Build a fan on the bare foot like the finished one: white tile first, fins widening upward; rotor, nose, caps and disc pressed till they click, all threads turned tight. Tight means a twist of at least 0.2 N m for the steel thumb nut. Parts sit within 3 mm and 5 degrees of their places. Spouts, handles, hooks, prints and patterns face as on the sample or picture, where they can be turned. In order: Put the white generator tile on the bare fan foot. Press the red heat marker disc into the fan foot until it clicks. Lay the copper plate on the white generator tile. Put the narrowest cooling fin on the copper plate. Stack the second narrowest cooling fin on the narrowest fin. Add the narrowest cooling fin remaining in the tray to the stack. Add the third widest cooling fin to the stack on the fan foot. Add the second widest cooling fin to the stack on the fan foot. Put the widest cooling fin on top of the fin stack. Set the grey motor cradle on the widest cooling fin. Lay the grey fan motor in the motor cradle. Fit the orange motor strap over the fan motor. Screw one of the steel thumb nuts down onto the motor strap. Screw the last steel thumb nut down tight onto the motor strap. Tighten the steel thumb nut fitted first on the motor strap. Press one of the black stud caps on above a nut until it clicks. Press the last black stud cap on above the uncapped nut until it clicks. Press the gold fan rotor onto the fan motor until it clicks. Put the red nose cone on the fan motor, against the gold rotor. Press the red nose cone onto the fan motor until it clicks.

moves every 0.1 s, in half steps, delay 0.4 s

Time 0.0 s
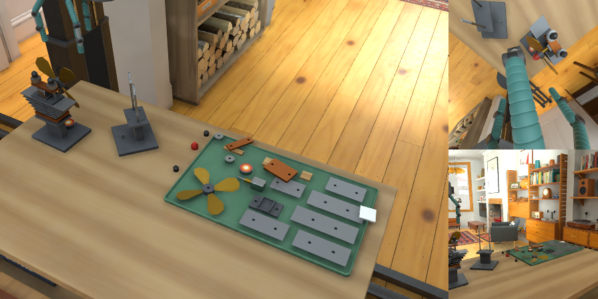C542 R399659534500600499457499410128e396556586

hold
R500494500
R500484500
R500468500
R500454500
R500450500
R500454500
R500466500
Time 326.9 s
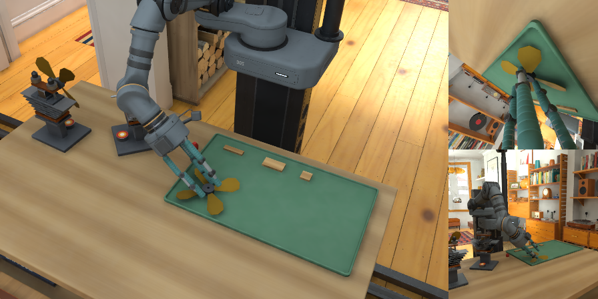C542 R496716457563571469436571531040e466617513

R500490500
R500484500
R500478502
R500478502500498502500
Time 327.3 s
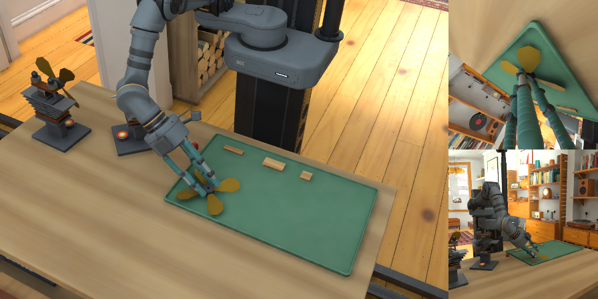C542 R496716457563571469436571531037e466617513

R500482500
R502490498
R500494498
R500498500
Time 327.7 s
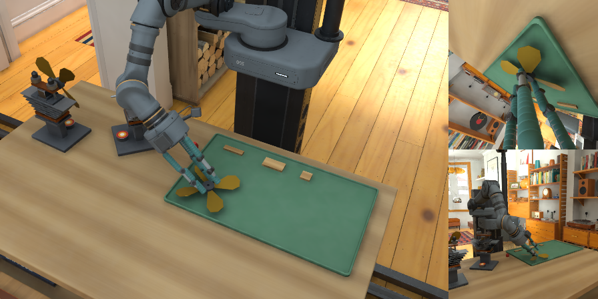C542 R496713457563571469436570531037e466614514

hold
hold
hold
hold
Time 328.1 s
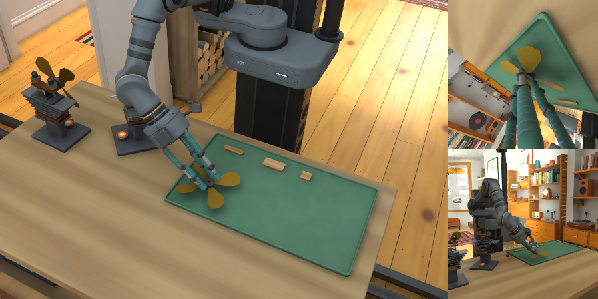C542 R496710457563571469435570530037e467612514

R500484500
R500464500
R500432502
R500404500500500498500
R500386500
R500378500
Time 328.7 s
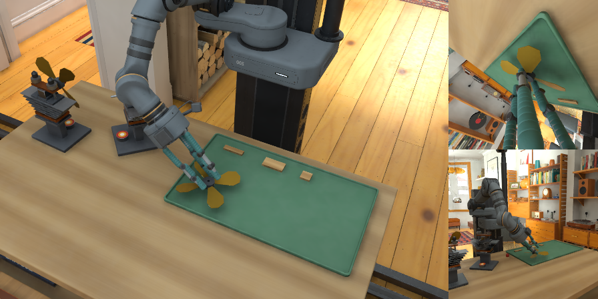C542 R496707457563571469435570531037e467609515

R500372500e518444539
R502372500e520452542
R502378500
R500390498
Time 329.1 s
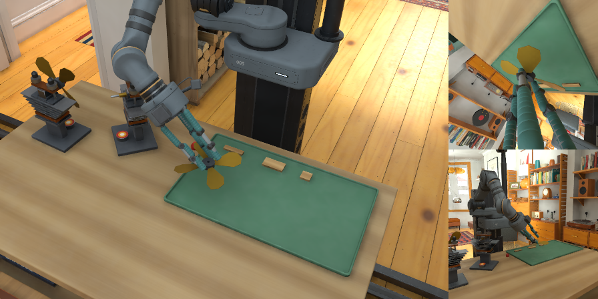C542 R496686457562571468436570531037e471595523

R501410496
R500430498
R500452500
R500470500
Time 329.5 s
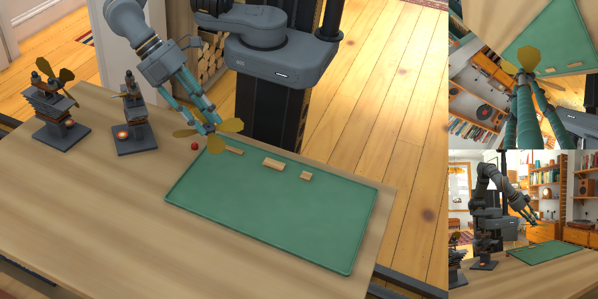C542 R496662458562572468435570531037e474587530

R502486498
hold
R500500500
hold
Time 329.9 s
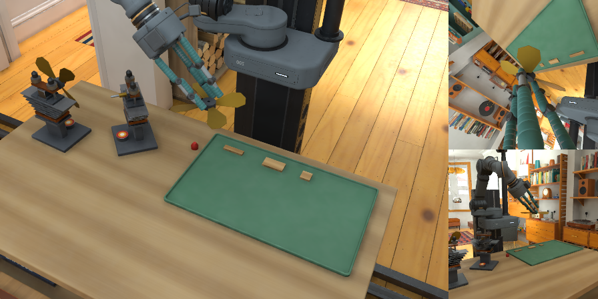C542 R496645458563571469436570531037e476582532

hold
hold
hold
hold
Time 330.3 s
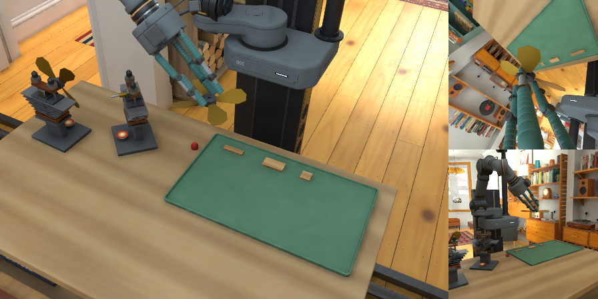C542 R496644457563571469436570531037e476582532

B500498500
B500496500
B500495500
B500494500
B500492500
B500491500
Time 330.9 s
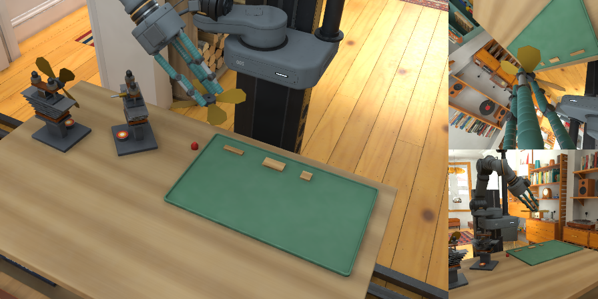C542 R496644458563571469436570531037e475582532

B500491500
B500491500
B500490500
B500490500
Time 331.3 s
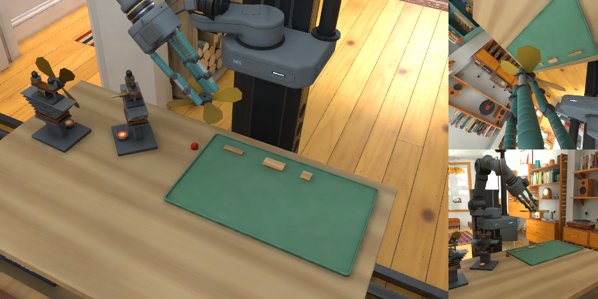C542 R493644459563571469436570531037e473582533

B500490500
B500490500
B500491500
B500492500
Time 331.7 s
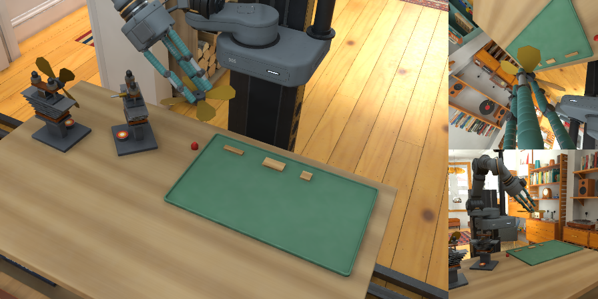C542 R489644461563571469436570531037e468582536

B500494500
B500495500
B500496500
hold
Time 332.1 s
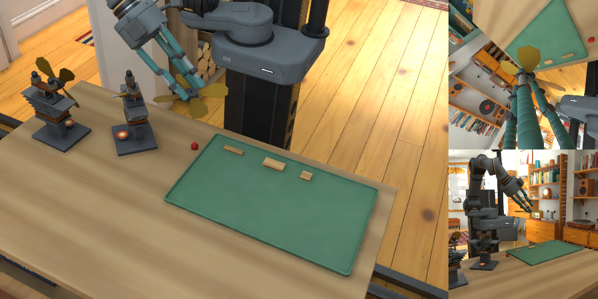C542 R486644463563571469436570531037e466582537

B500499500
hold
B500498500
B500496500
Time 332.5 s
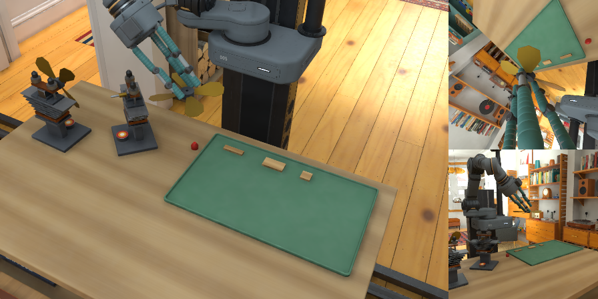C542 R483644464563571469436570531037e463582538

B500494500
B500493500
B500492500
B500491500
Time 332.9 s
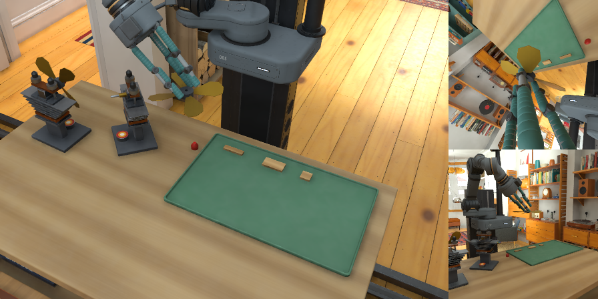C542 R483644464563571469436570531037e463582539

B500491500
B500490500
B501490500
B501490500
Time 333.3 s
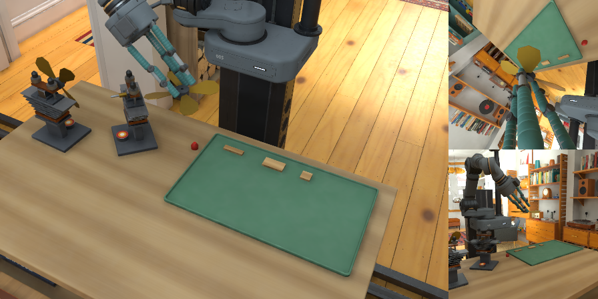C542 R480644465563571469436570531037e459582540

B499490500
B499491500
B501492500
B501493500
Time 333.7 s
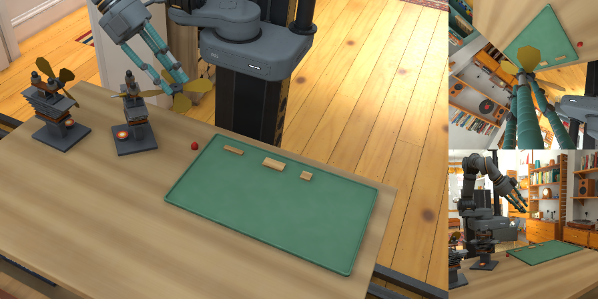C542 R476644467563571469436570531037e456582541

B500494500
B500495500
hold
B500499500
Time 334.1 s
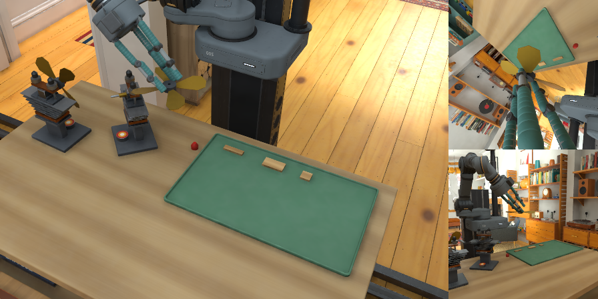C542 R473644469563571468436570531037e453582543

B500499500
B500498500
B500497500
B500495500
